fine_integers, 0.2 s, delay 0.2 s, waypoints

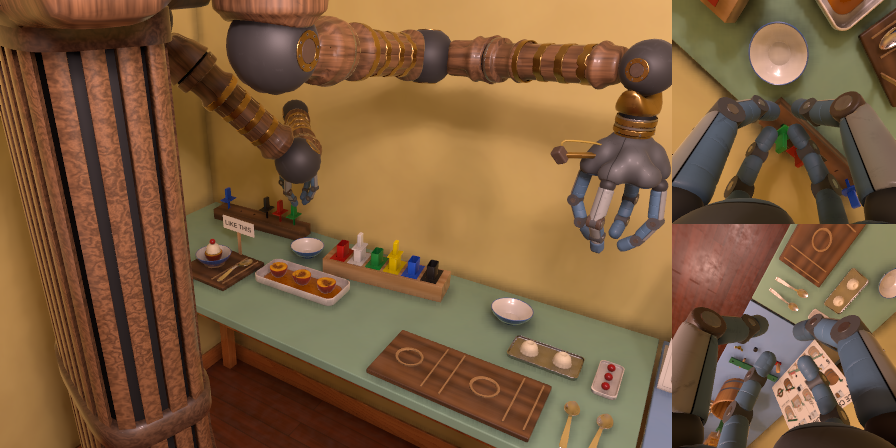R 554 -548 471, 0 0 -100, 100 9 0, 55, tips 0 -37 179, 27 0 179, 0 37 179, -27 0 179. L 615 454 187, 3 0 -100, -92 -40 -3, 31, tips 0 25 179, 20 0 179, 0 -25 179, -20 0 179. Base. Camera -351 -918 898, 57 70 -43, 78 -63 1
55438,-54788,47073,-21167,-23214,-44,5533,0,-3746,17928,2732,1,17855,34,3747,17918,-2738,16,17899,61550,45398,18734,-26099,17128,-353,3063,0,2500,17875,1987,-8,17893,-40,-2523,17920,-1982,-3,17892,0,0,0

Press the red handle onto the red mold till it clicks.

55443,-54815,47013,-21278,-23133,37,5517,0,-3745,17932,2653,-15,17855,34,3737,17922,-2762,16,17913,62698,54762,17734,-26743,16557,-86,3046,0,2538,17821,1976,1,17873,-39,-2511,17923,-2036,-9,17903,-35,-9,-2
